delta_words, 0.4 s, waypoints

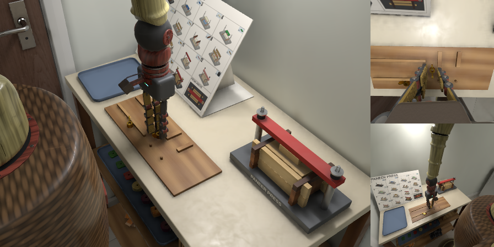R -69 694 780, 0 100 -1, 60 0 -80, 26. Camera 732, 0 66 75, 100 0 0

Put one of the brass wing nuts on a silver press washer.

R right 1 down 9 tipaway 0
